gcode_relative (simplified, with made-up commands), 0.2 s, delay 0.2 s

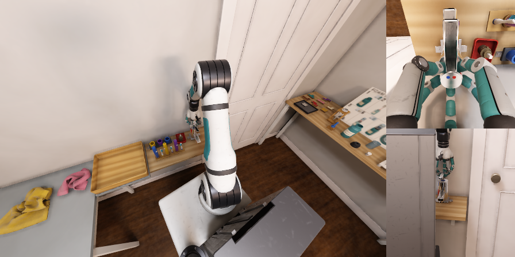R 551 -199 168, 1 -1 -100, 91 41 0, 32, tips 0 -24 145, 24 -7 146, 15 19 145, -14 19 145, -21 -7 145. Camera 7 146 900, 53 -33 -78, -53 -85 0

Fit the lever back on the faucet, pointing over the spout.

G91 G1 X-0.7 Y-0.3 Z-4.6 A0.0 B0.0 C0.0 S17.0
